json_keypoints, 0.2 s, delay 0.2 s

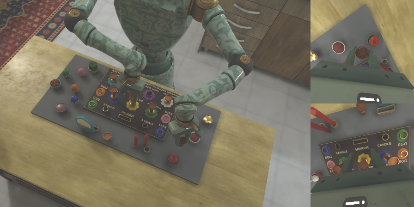R 534 82 121, 32 1 -95, 3 -100 0, 49. L 611 366 116, 20 20 -96, 70 -71 0, 34. Base. Camera 1069 330 1096, -50 -12 -86, -37 92 9
{"right": {"points": [495.7, 80.8, 234.8, 532.9, 116.8, 121.2, 534.9, 47.5, 121.0]}, "left": {"points": [587.4, 342.2, 231.6, 630.5, 346.4, 116.5, 592.4, 384.8, 116.3]}, "base": [0.0, 0.0, 0.000]}

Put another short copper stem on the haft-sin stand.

{"right": {"points": [550.4, 64.3, 216.2, 602.3, 107.5, 111.1, 611.9, 38.8, 110.5]}, "left": {"points": [519.1, 265.5, 251.3, 560.1, 270.6, 135.8, 524.2, 306.9, 135.9]}, "base": [0.0, 0.1, 0.000]}
